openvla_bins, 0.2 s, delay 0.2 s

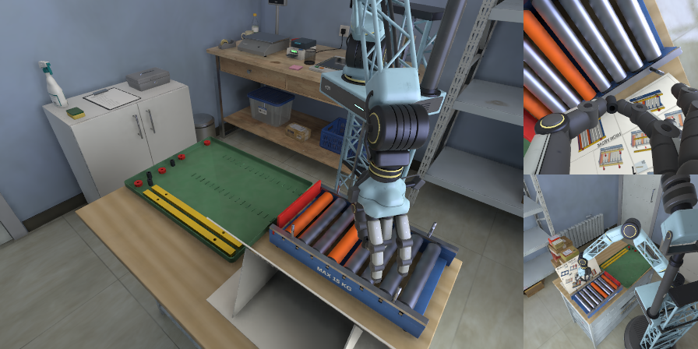R 243 145 691, 2 82 57, 21 55 -81, 10, tips 0 -16 175, 30 94 176, 0 17 177, -30 95 176. Base. Camera 715, 0 -80 -60

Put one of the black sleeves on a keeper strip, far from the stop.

145 146 115 128 126 127 0 128 128 128 128 128 128 128 128 128 128 128 128 128 128 128
